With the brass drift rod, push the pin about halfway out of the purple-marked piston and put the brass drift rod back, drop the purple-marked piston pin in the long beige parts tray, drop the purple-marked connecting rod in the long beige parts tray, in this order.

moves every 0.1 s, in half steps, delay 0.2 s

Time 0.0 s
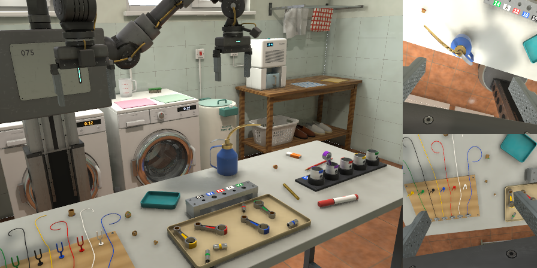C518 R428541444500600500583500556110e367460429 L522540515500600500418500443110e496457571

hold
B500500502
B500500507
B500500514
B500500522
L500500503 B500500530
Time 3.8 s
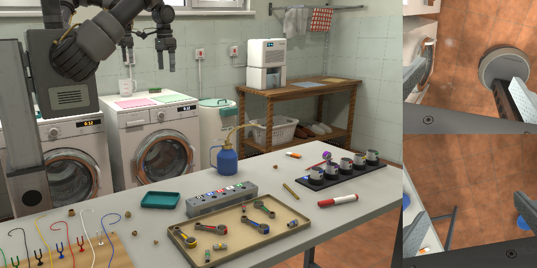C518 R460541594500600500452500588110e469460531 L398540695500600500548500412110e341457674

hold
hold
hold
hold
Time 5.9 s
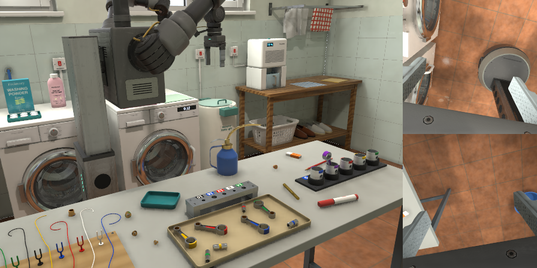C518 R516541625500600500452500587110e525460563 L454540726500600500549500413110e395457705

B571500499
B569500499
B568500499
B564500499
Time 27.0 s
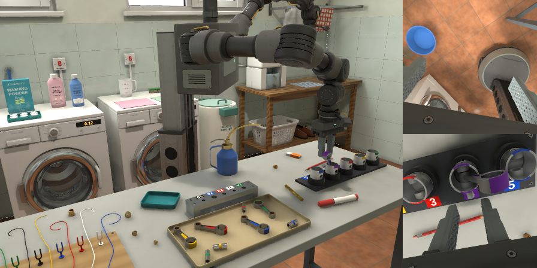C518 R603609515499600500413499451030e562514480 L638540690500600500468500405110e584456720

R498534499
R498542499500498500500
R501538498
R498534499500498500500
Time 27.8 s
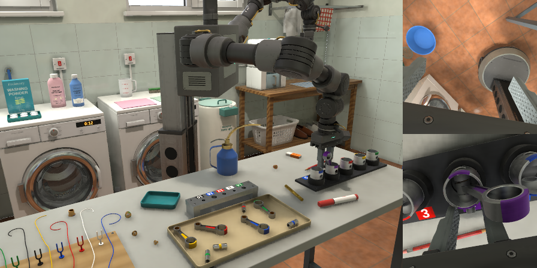C518 R603621515500600500414500449030e562521481 L638540690500600500468500405110e583457719

hold
R500498500498500499470
hold
hold
hold
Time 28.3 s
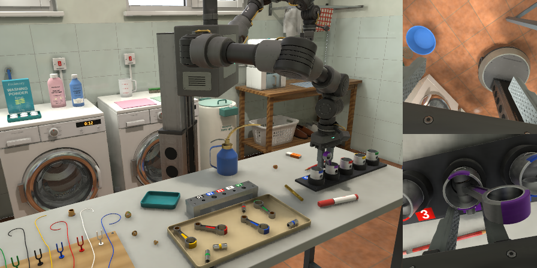C518 R603621515500600500414500449030e562522481 L638540690500600500468500405110e583457719

hold
hold
R495500506
R488500519
R481500531
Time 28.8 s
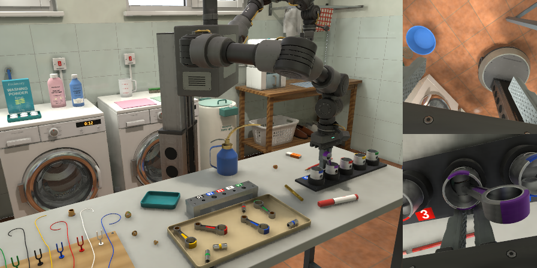C518 R603621515500600500414500450011e562522481 L638540690500600500468500405110e583457719

R479500537
R475498539
R471494538502502501500
R468486516502512501500
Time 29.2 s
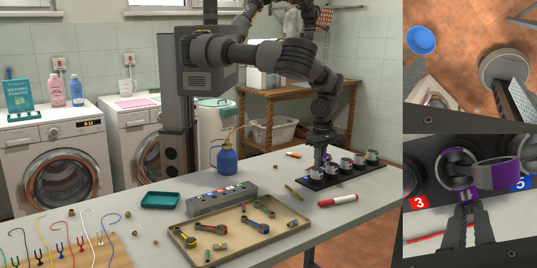C518 R600621520501600500414500449011e563522482 L638540690500600500468500405110e583457719

R466474479500526500500
R459460445500540500500e452470448
R450452421502550501500e432464435 Le499502502
R441454406502560501500e411470426
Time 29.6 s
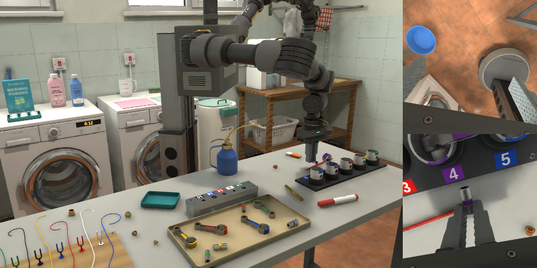C518 R593617523500600500409500458011e561521479 L638540690500600500468500405110e583457719

R437464401500564500500e403476430
R435478397499566502500
R434488396499568502500
R435502397500568500500
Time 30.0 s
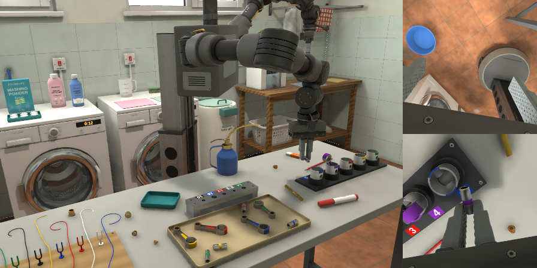C518 R581608504501600500400501500011e543515464 L638540690500600500468500405110e583457720

R435514397500568500500
R437524398500566500500
R439534402499562502500
R444540412499556502500e430512486
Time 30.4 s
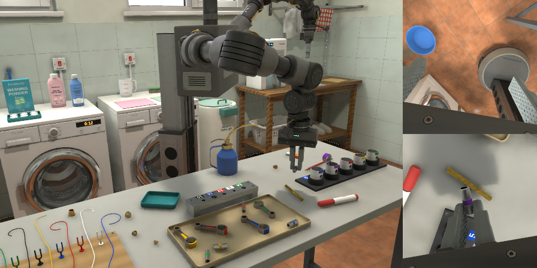C518 R567608482500600500413500549011e519516453 L638540690500600500468500405110e583457720

R455538430500546500500
R468530447498536499500
R477522464498524499500
R487512480500514500500
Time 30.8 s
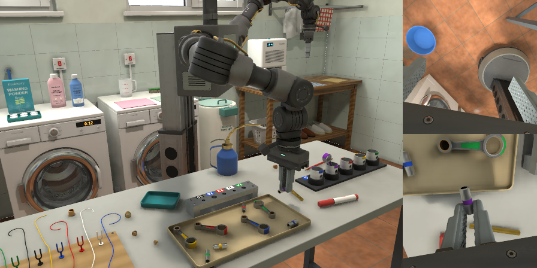C518 R555616463500600500441500581011e503519450 L638540690500600500468500405110e583457720

R496504492
hold
hold
hold
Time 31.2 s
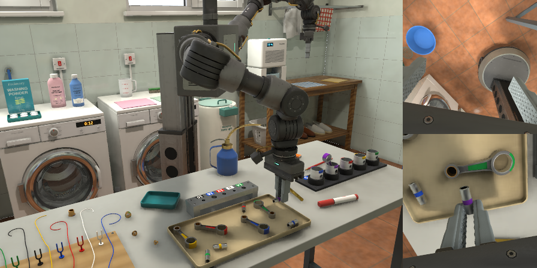C518 R552619458500600500452500587011e499521450 L638540690500600500468500405110e583457720

R500520503
R501540506
R499542504
R502530501
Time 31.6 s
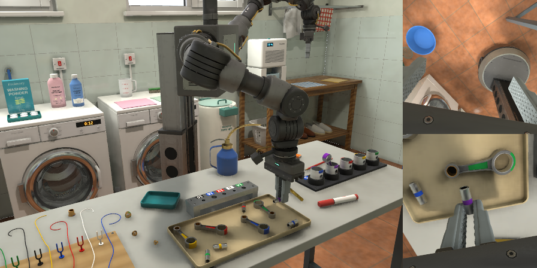C518 R552621458500600500451500587011e500522450 L638540690500600500468500405110e583457720

R500514500
R499504502
hold
R500500500
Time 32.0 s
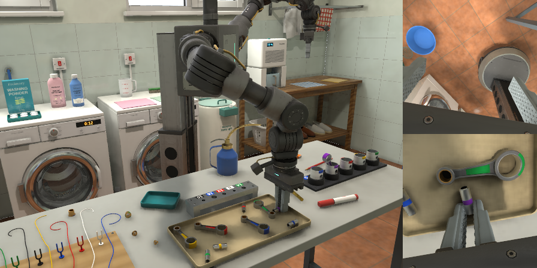C518 R552628458500600500451500587011e502525450 L638540690500600500468500405110e583457720

R500500500500500500533
hold
hold
hold
hold
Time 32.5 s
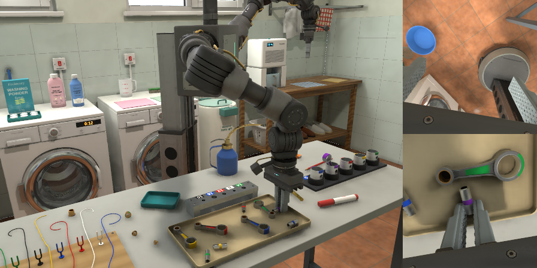C518 R552628458500600500451500587012e502525450 L638540690500600500468500405110e583457720

hold
R500496500
R500480500
R502460501500498500500
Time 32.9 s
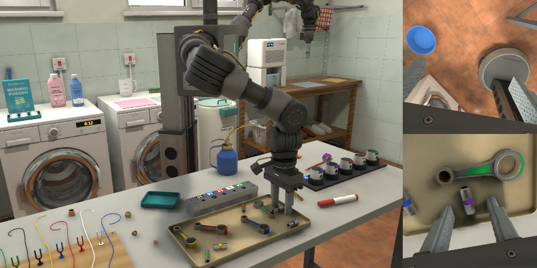C518 R552628458500600500451500587044e502525450 L638540690500600500468500405110e583457720

R505442506499494502500
R517434518499484502500
R538440539498464503500
R558448560496446505500e577468511 Le500502500
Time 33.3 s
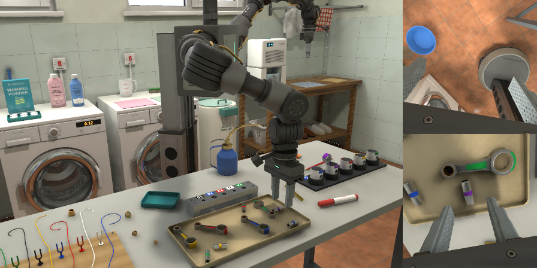C518 R552620459500600500450500586044e500522450 L638540690500600500468500405110e583457720

R569456571495436506500e598466520
R572460573492432507500e611456530
R572466573494430505500e608458537
R574470575493430502500e606456546
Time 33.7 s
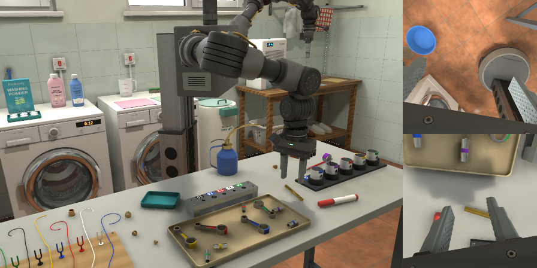C518 R563608470498600497422501563044e514515452 L638540690500600500468500405110e583457719

R571476572493432502500e600456554
R573474572492432501500e591460555
R573478572493434500500e583474559
R570478569493436500500
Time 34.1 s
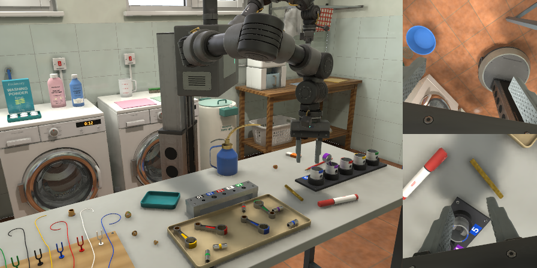C518 R579601486499599490401500515044e537505462 L638540690500600500468500405110e583457720

R559480561494444498500
R549482551497454498500
R536488535497468498500
R521492521498480499500
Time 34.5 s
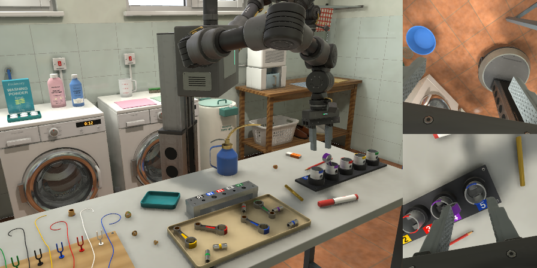C518 R594597501505599485405500468044e552500474 L638540690500600500468500405110e583457720

R510496510500490500500
hold
hold
hold
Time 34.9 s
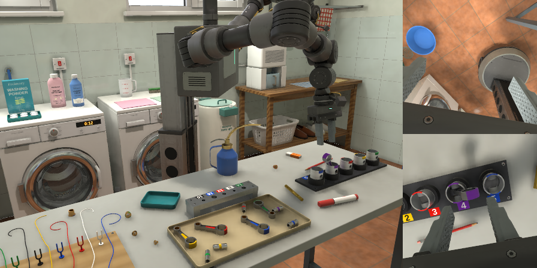C518 R600595506508599485412500452044e557499478 L638540690500600500468500405110e583457720

hold
R502520497500498500500
R505542494
R505552491500496500500
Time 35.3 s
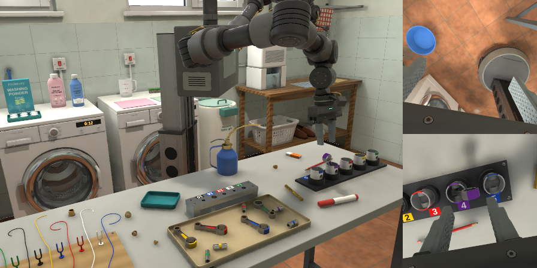C518 R600595506508599485412500452044e557499478 L638540690500600500468500405110e583457720

R505550491
R503540492
R502526497e506512505
R501512498
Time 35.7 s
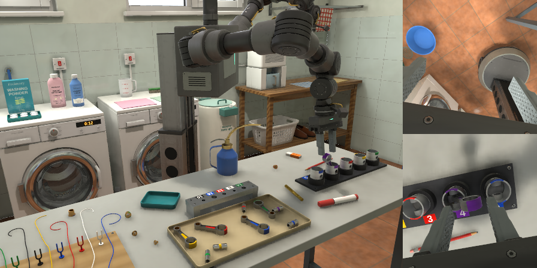C518 R601605505508599485413500450044e558506478 L638540690500600500468500405110e583457720

hold
hold
hold
R498498499498500499479
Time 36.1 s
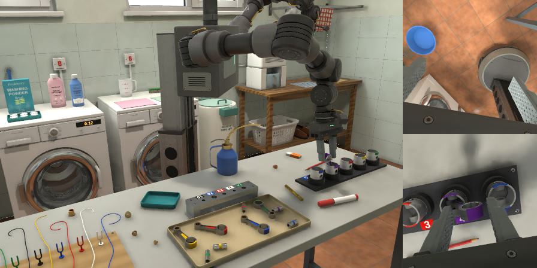C518 R601608504508599485413500450044e559508478 L638540690500600500468500405110e583457720

hold
hold
hold
hold
hold
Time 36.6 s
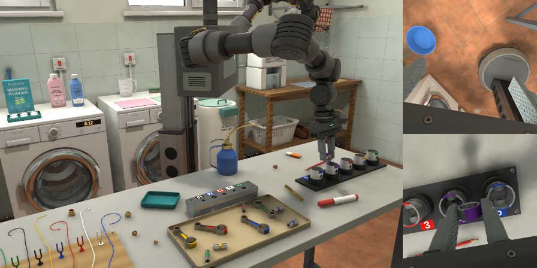C518 R601608504509598484413500450030e559508478 L638540690500600500468500405110e583457719

R500492500502500501492
R498476499
R497460498
R494454498
R494446498
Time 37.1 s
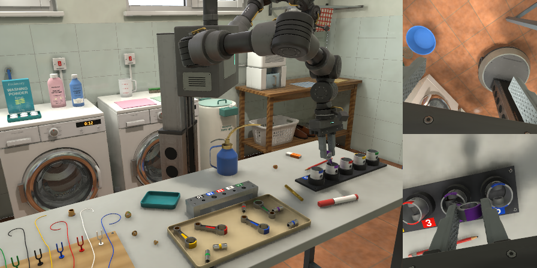C518 R601605504508599485413500450029e558506478 L638540690500600500468500405110e583457719

R494440498
R487448490502504501500
R476468479508510503500
R459494461517518508500
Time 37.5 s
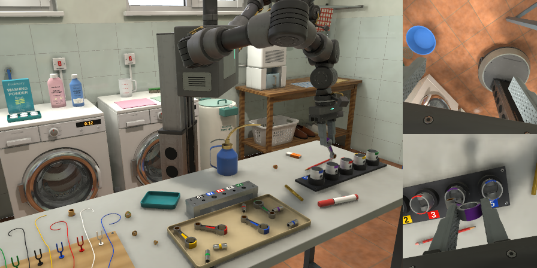C518 R600593503509599485413500450029e555499477 L638540690500600500468500405110e583457719

R443514443524528511500
R431528429530536510500e409528432
R425530424533538510500
R425528424534538508500
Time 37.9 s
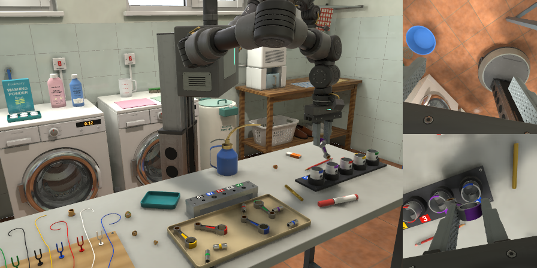C518 R590593494501600498406500466029e544499467 L638540690500600500468500405110e583457720

R426528425535540507500
R428528427536540502500
R429528425536540500500
R430528423535540497500
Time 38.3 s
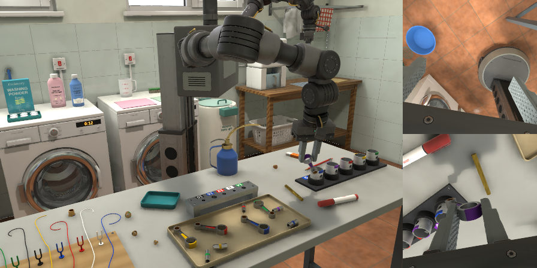C518 R573599477499597525400500495029e521507454 L638540690500600500468500405110e583457720

R430528421535540494500
R433526423533540493500
R436524426533538490500
R444522432529534489500
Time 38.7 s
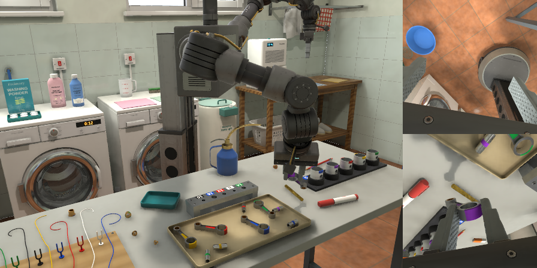C518 R558605461513587548403500525029e499516449 L638540690500600500468500405110e583457720

R452518441523528490500
R466514456516522492500
R478510470510516493500
R487504485505510496500
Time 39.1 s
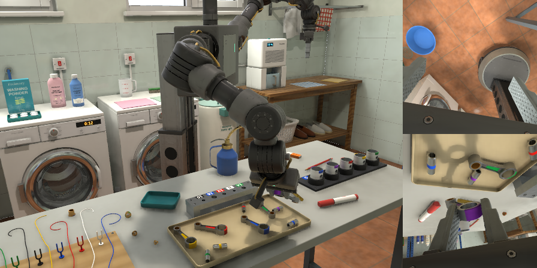C518 R547610447531574559412500547029e488522449 L638540690500600500468500405110e583457720

hold
hold
R500500500
hold
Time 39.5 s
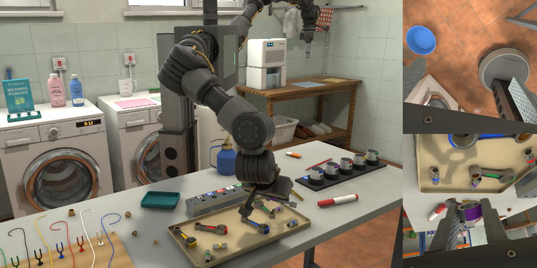C518 R544611444537571560415500552029e486524449 L638540690500600500468500405110e583457720

R500500500501500498500
hold
hold
R500516503
R501534506
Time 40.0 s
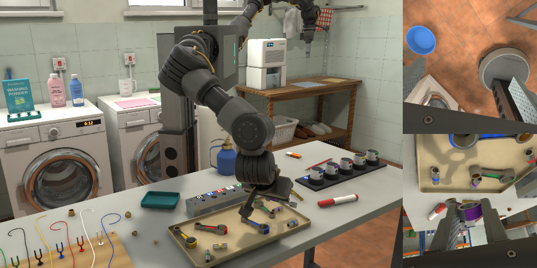C518 R544611444537571560415500552029e486524450 L638540690500600500468500405110e583457720

R500538503
R500534497500500500500
R496528492
R493524490
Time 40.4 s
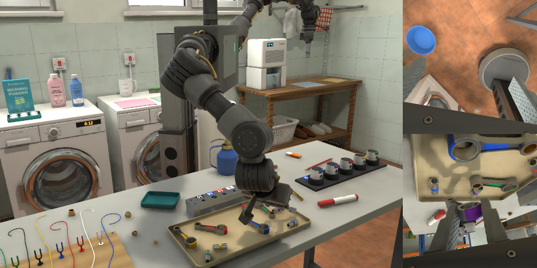C518 R544616444537571560415500552029e488527450 L638540690500600500468500405110e583457720

R493524490
R493524492
R495524494
R496520495
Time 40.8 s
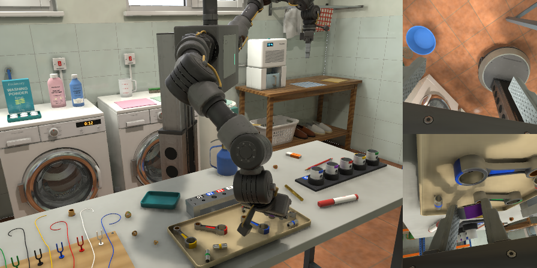C518 R543622442537570561415500552030e491531450 L638540690500600500468500405110e583457720

R498512496
hold
hold
hold
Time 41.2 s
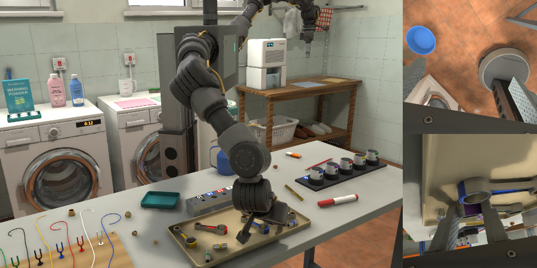C518 R543626441537570561415500552029e493533450 L638540690500600500468500405110e583457720

R500502500499500502515
R500502500499500502509
hold
hold
hold
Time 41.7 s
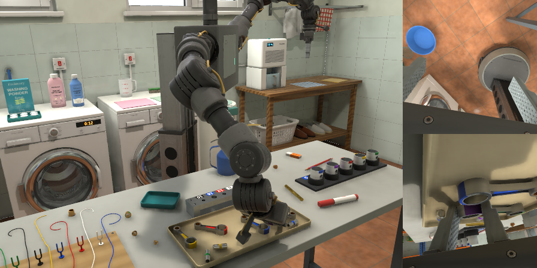C518 R543626441537571560415500552031e493533450 L638540690500600500468500405110e583457720

hold
R498488499
R495466494e491474495
R492440484496500502500e484454495
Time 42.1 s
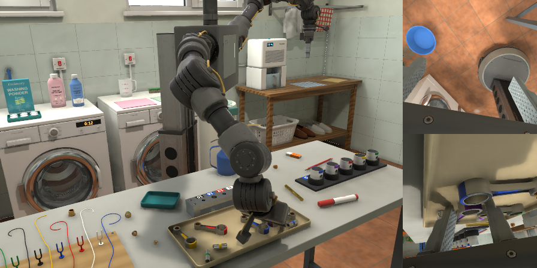C518 R543626441537571560415500552038e493533450 L638540690500600500468500405110e583457720

R490418477488500506500e476444494
R487412477481500511500e470452500
R486416479479498514500
R487434485482498514500
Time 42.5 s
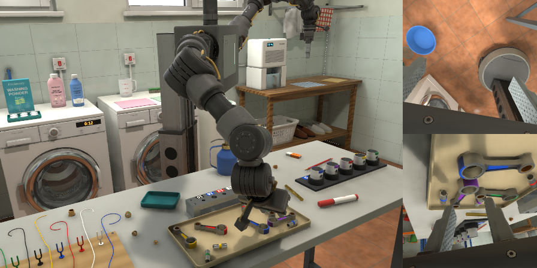C518 R541615438536574557415501553038e489525449 L638540690500600500468500405110e583457720

R491454488486500512500
R495474494492500507500
R498490499498498503500
R500498500
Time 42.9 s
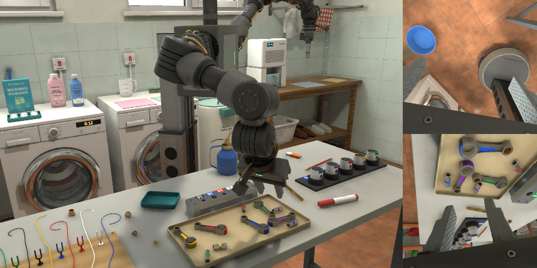C518 R538600434528584546415500553038e483518450 L638540690500600500468500405110e583457720

hold
hold
R500500500
hold
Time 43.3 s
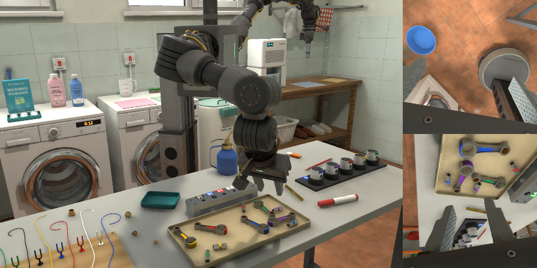C518 R538599434527585545414500552038e483517450 L638540690500600500468500405110e583457720

hold
hold
hold
hold
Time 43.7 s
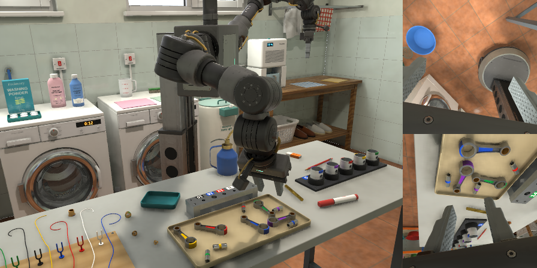C518 R538599434527585545414500552038e483517450 L638540690500600500468500405110e583457720

hold
hold
hold
hold
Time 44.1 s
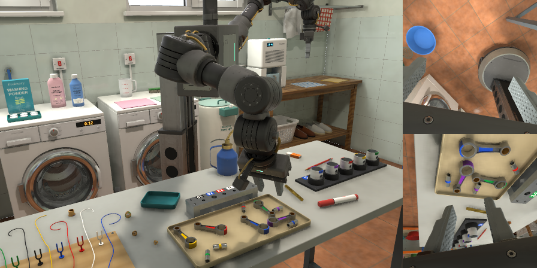C518 R538599434527585545414500552038e483517450 L638540690500600500468500405110e583457720

done
